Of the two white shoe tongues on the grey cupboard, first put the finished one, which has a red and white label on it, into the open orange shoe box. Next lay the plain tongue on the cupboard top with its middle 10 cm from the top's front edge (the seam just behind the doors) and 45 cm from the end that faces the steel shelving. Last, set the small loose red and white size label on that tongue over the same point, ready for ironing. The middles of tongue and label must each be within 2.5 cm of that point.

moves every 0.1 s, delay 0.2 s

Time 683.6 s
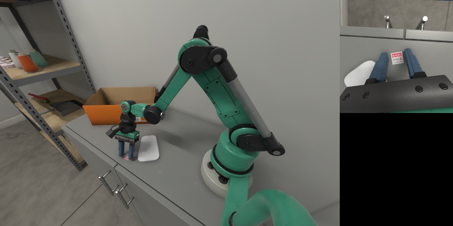C537 R458599312487591460405500530029

R500501500
hold
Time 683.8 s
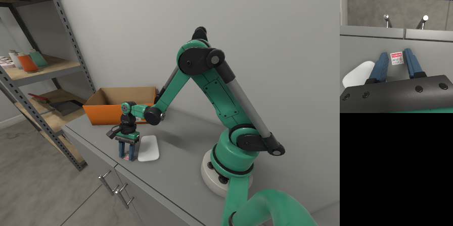C537 R458600312487591460405500530029

hold
hold
R500500500500500500497
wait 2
R500500500500500500496
R500501500500500500497
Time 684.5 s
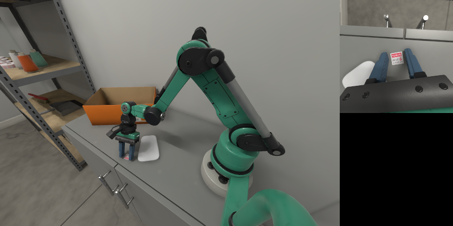C537 R458600312487591460405500530029

hold
R500500500500500500497
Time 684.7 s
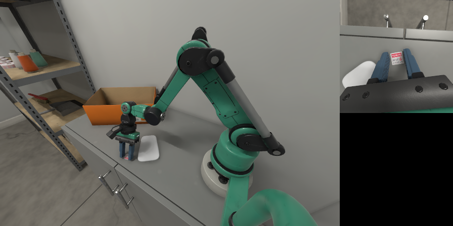C537 R458600312487591460405500530024

hold
R500501500500500500497
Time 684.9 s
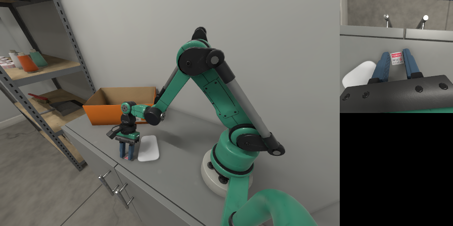C537 R458600312487591460405500530021

hold
hold
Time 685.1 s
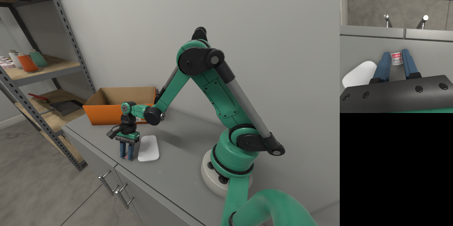C537 R458600312487591460405500530018

R500500500
R500499500
R499498500
R500497500500500500503
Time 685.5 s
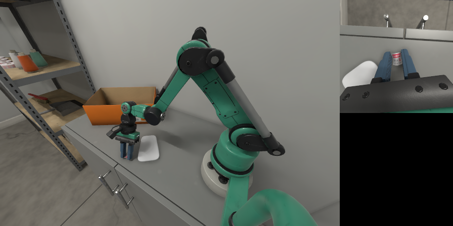C537 R458600312487591460405500530018

R500496500
R500494500
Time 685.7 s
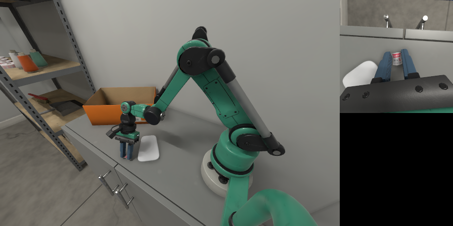C537 R458600312487591460405500530018

R500492500
R500492500500500500497
